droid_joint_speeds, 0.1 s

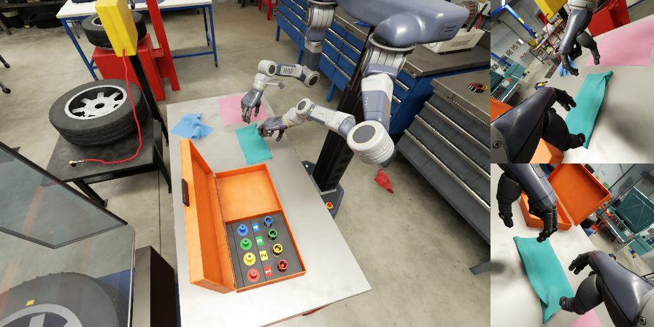R joints -74 -5 61 112 21 -70 -23, 420 -78 107, 8 5 -100, 79 60 10, 55, tips 15 12 124, 24 82 125, 6 82 125, -10 40 66, -21 39 59. L joints 52 71 -129 119 8 -45 69, 373 72 104, 9 -5 -99, -79 60 -10, 55, tips 15 -12 124, 24 -82 126, 6 -82 125, -10 -40 66, -22 -39 59. Torso joints 680. Base. Camera 670 765 817, -16 -62 -77, -97 26 -1

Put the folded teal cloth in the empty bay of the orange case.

[0.53, 1.00, 0.25, -0.40, -0.03, -0.76, -1.48, 0.41, 0.000, 0.000, 0.000, 0.000, 0.000, 0.000, 0.000, 0.000, 0.000, 0.000, 0.000, 0.000, 0.000, 0.000, 0.000, -0.35, 0.45, 0.01, -0.20, 0.55, 0.61, -0.30, 0.41, 0.000, 0.000, 0.000, 0.000, -0.011, 0.000, 0.000, 0.000, 0.000, 0.000, 0.000, 0.000, 0.000, 0.000, 0.000, 0.000, 0.000, 0.000, 0.00]
